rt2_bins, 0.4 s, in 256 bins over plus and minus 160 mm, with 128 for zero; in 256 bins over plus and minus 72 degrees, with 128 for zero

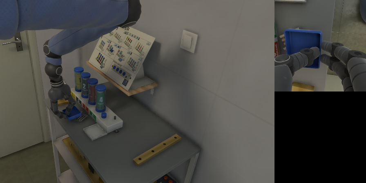R 677 -40 66, 11 -7 -99, -86 49 -13, 0, tips 0 -12 176, 15 10 178, -15 10 178. Base. Camera -124 -708 814, 81 28 -51, 37 -92 8

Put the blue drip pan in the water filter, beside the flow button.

0 118 68 127 130 130 127 255 128 128 128 128 128 128 128 128 128 128 128 128
